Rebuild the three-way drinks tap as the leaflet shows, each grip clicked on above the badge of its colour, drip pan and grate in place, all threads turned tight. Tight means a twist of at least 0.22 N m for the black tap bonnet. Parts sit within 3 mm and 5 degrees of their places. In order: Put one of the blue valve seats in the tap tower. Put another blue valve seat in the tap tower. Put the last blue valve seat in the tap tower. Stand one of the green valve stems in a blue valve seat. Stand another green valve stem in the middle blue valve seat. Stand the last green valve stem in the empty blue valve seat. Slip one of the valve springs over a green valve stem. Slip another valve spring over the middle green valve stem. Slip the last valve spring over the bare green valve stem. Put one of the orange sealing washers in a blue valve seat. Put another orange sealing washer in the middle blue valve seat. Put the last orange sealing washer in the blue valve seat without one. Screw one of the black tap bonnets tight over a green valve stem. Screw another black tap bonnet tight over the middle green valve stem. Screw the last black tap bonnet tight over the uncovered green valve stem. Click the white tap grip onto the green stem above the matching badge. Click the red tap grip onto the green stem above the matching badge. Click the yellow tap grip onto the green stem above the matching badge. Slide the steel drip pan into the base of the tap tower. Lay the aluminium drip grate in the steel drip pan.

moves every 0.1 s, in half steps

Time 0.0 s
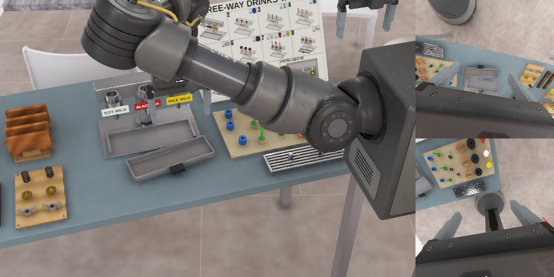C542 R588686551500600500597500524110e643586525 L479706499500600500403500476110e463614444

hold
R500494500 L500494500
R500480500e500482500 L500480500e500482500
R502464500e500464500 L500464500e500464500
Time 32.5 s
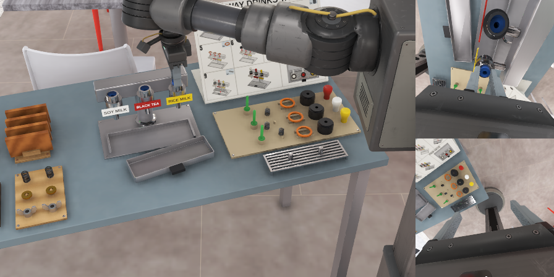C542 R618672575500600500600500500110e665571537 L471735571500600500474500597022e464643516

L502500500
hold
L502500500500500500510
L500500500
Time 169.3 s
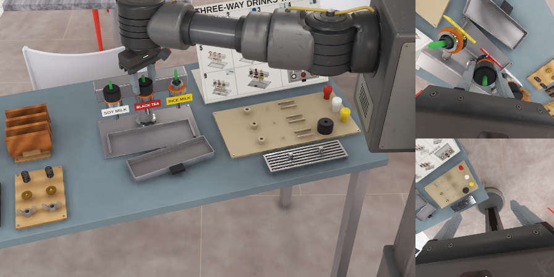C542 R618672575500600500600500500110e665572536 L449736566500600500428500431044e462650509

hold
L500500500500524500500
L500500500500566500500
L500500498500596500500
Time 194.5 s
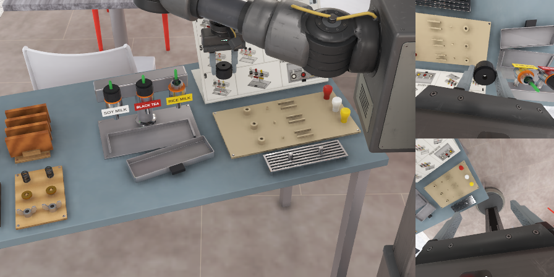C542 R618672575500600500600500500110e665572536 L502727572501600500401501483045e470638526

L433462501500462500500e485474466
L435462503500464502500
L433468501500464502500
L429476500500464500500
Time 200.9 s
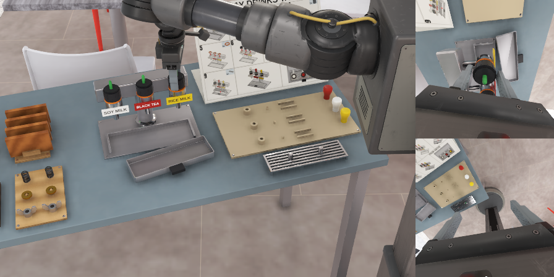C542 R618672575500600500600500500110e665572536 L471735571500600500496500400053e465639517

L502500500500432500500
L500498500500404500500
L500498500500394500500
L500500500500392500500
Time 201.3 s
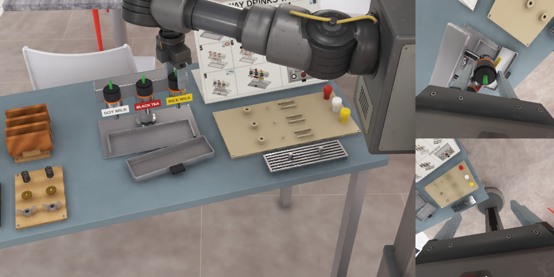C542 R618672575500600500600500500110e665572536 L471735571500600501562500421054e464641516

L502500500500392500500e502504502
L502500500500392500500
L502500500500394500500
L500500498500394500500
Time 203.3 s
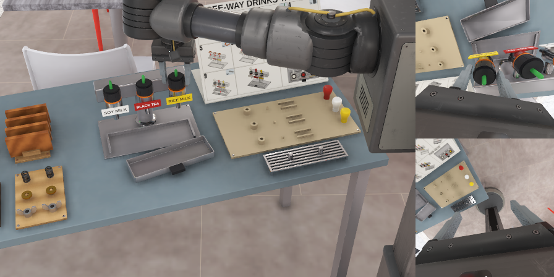C542 R618672575500600500600500500110e665572536 L471735572500600501400500501054e464647515

L500500498500392500500
L500500500500418500500
L500500500500460500500
L502500502500490500500
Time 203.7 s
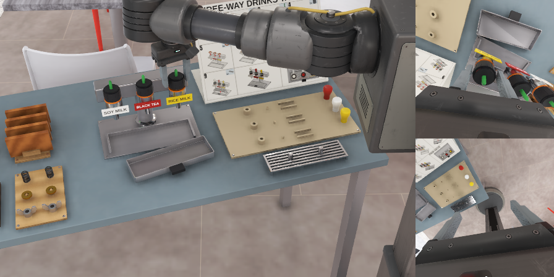C542 R618672575500600500600500500110e665572536 L471735571500600501411500455053e464649514

L502500500
L500500500500500500460
L500500498500500500460
L500500498500500498460
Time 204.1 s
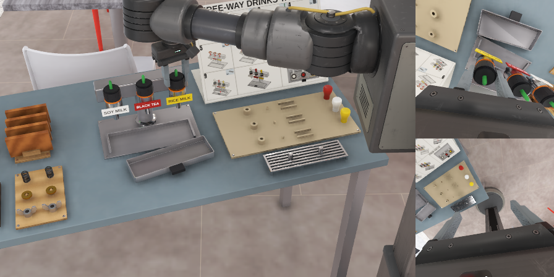C542 R618672575500600500600500500110e665572536 L471736572500600501411500455044e464649515

L500500498500500500490e497492504
L500500498500500500490
L500500498500502500490
L500500498500524500500
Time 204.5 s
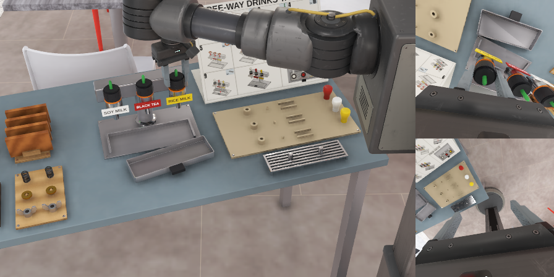C542 R618672575500600500600500500110e665572536 L471736572500600501410500457044e464648515

L500500498500566500500
L500500498500598500500
L500500498500606500500
L500500498500608502500
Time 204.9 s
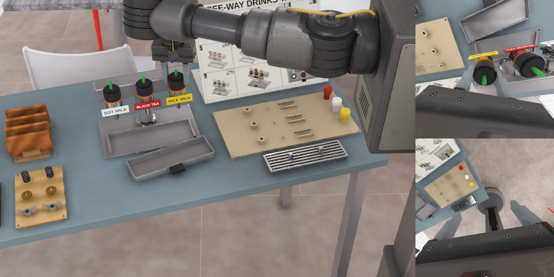C542 R618672575500600500600500500110e665572536 L471736572500600501403500525044e464647514

L498500498500608502500e499490504
L498500498500608502500
L498500498500606502500
L498498500500606502500
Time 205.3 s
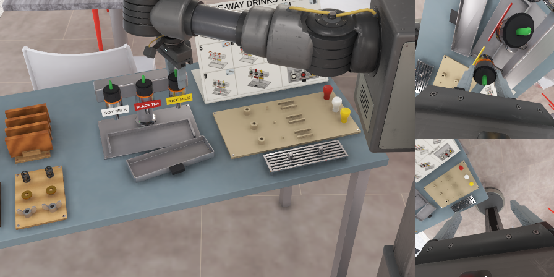C542 R618672575500600500600500500110e665572536 L471736572501600500452500588044e464646515

L498498500500606502500
L498498500502608502500
Re500502500 L498498500502608502500e500488500
L498498500502608502500
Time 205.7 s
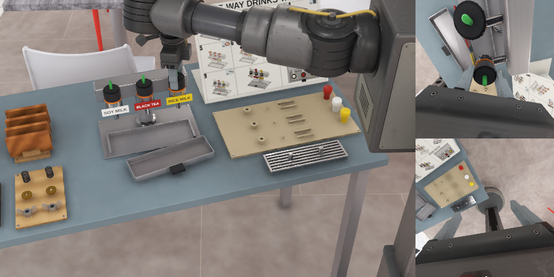C542 R618672575500600500600500500110e665572536 L471736571500600500530500595044e464645515

L498498500502606500500
L498498500502608500500
L498498500502608500500
L498498502502606500500e502490500
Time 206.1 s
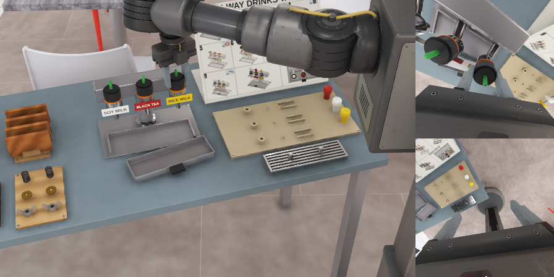C542 R618672575500600500600500500110e665572536 L471736571500600500589500545044e464644516

L498498502502608500500
L498498502502608500500
L500498502502608500500
L500498502500606500500
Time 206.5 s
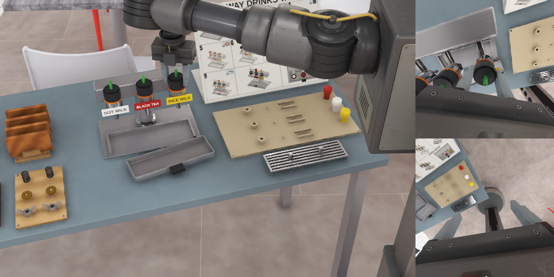C542 R618672575500600500600500500110e665572536 L471736571500600500594500467044e464643516

L500498502500608500500e500488502
L500498502502608500500
L500498500500608500500
L500496500500608500500
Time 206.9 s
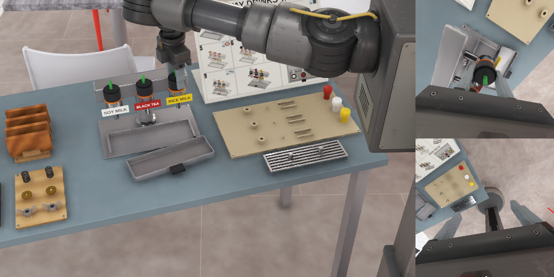C542 R618672575500600500600500500110e665572536 L471736571500600500541500409044e465641517

L500496500502608500500e502488500
L500496500500584500500
L500496500500540500500
hold
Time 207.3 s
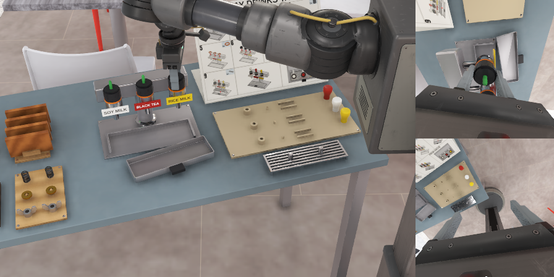C542 R618672575500600500600500500110e665572536 L471736572501600500494500400044e465639517

hold
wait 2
L500496500502500500510
hold
hold
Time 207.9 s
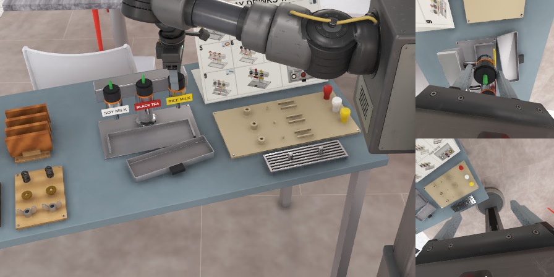C542 R618672575500600500600500500110e665572536 L471735572500600501494501400054e465639516

hold
L502502500498476500500
L502500500498434500500
L500500500500404500500
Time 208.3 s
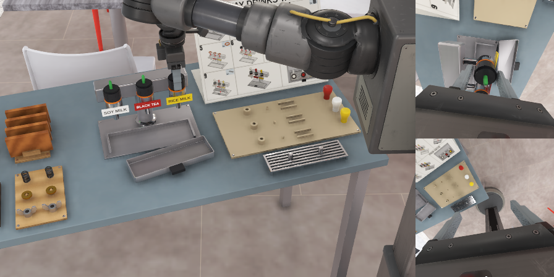C542 R618672575500600500600500500110e665572536 L471735572500600500526500404054e465640517

L500500498500392500500
L500500498500392500500
L500500498500394500500e498502498
L500498500500394500500
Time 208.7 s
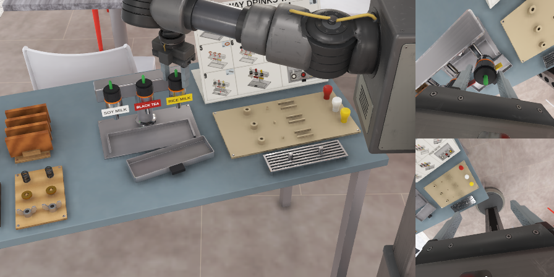C542 R618672575500600500600500500110e665572536 L471736571500600500588500452054e464642516

L502500500500394500500
L502500500500394500500
L500500500500392500500
L500498498500392500500e498500498
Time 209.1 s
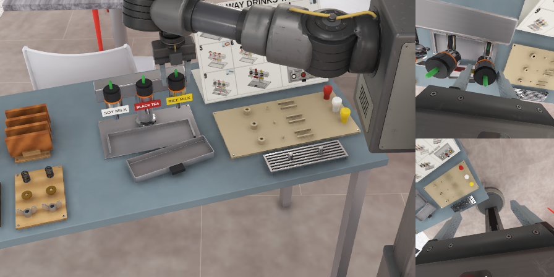C542 R618672575500600500600500500110e665572536 L471736571500600500595500530054e464643516

L500500498500394500500
L502498500500392498500
L500500500500392498500
L500500500500392500500
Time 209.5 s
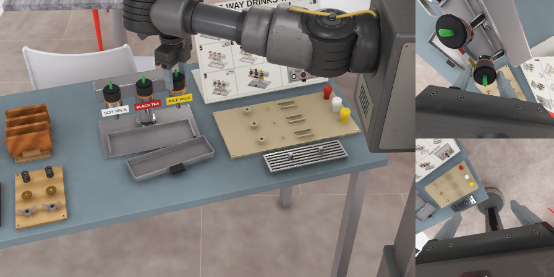C542 R618672575500600500600500500110e665572536 L471736572500600501544499590054e464644515

L500500500500394500500
L500500500500394500500e500500500
L500500500500394500500
L502498500498392500500
